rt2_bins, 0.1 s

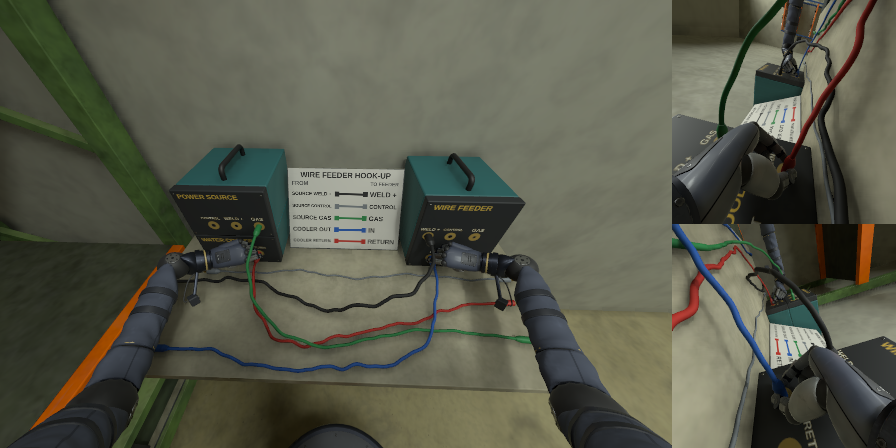R 599 -317 54, 61 34 -72, 0 90 43, 4, tips 17 34 124, 16 60 125, 7 45 62, -10 43 56, -22 41 51. L 616 267 55, 65 -35 -68, 5 90 -43, 3, tips 18 -35 124, 16 -60 125, 7 -45 63, -10 -43 56, -22 -42 51. Base. Head 0 42. Camera 135 0 636, 74 0 -67, 0 -100 0

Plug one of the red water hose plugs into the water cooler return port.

0 128 128 128 128 128 128 255 128 122 132 126 135 132 128 128 128 128 128 128 128 128 128 128 128 128 128 128 128 255 128 135 132 126 121 133 128 128 128 128 128 128 128 128 128 128 128 128 128 128
